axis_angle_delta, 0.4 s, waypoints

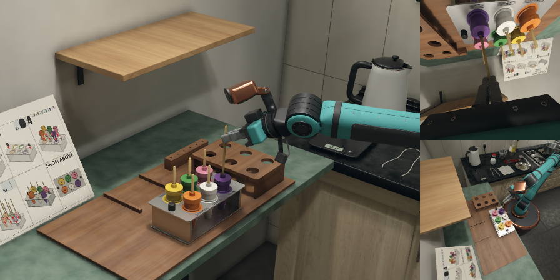R 471 288 1126, 78 40 -48, -45 89 0, 5. Camera -778 1282 1885, 72 -54 -43, -58 -81 4

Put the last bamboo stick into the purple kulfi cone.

position: 0.0 0.1 -6.6; rotation: 0.42 0.83 -0.36 0.1; gripper: 0.0
